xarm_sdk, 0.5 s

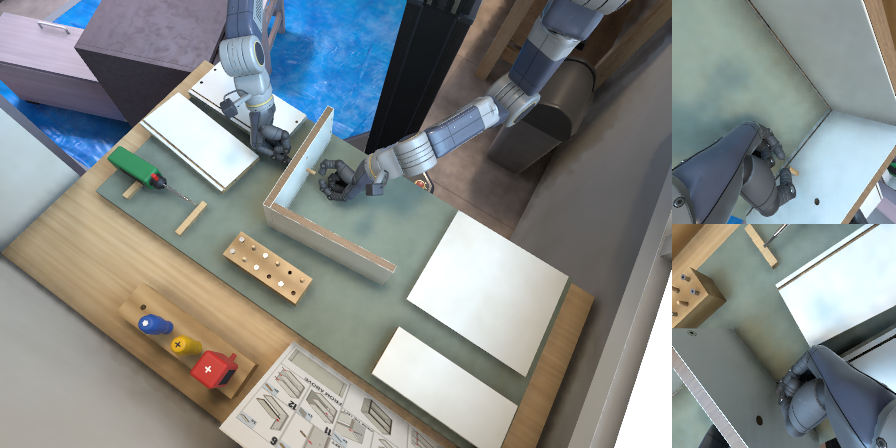R 370 -173 72, 9 86 -50, 28 -50 -82, 0, tips 21 44 80, 18 48 124, 6 44 74, -10 41 66, -22 39 60. L 377 -102 64, -6 -97 -26, -36 -22 91, 5, tips 17 -32 106, 18 -61 108, 6 -44 72, -10 -41 63, -21 -39 58. Base. Camera 762 39 840, -35 -7 -93, -38 92 7
right.set_servo_cartesian([370.1, -172.6, 71.7, -121.4, -16.5, 3.6])
right.set_gripper_position(0)
right.move_thumb(20.9, 44.1, 80.2)
right.move_index(17.6, 47.6, 124.3)
right.move_middle(6.1, 44.0, 74.5)
right.move_ring(-10.0, 40.6, 65.8)
right.move_little(-22.1, 38.6, 59.7)
left.set_servo_cartesian([377.2, -102.4, 64.4, 105.7, -19.4, -8.8])
left.set_gripper_position(48)
left.move_thumb(17.1, -32.0, 106.4)
left.move_index(18.4, -61.1, 107.9)
left.move_middle(6.4, -43.6, 72.2)
left.move_ring(-10.1, -41.3, 63.4)
left.move_little(-21.3, -39.2, 58.1)
base.move(0.0, 0.0, 0.0)

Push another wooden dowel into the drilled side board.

right.set_servo_cartesian([369.8, -173.2, 70.7, -121.2, -16.6, 3.6])
right.move_index(17.5, 47.4, 125.0)
right.move_middle(6.1, 44.0, 74.4)
right.move_ring(-10.0, 40.6, 67.8)
right.move_little(-22.0, 38.6, 59.6)
left.set_servo_cartesian([380.5, -81.4, 81.8, 105.6, -19.1, -8.7])
left.set_gripper_position(57)
left.move_thumb(17.1, -31.8, 106.6)
left.move_index(17.2, -63.2, 107.9)
left.move_middle(6.4, -43.6, 73.3)
left.move_ring(-10.0, -40.6, 65.3)
left.move_little(-21.1, -39.2, 57.7)
base.move(0.0, -0.1, 0.0)
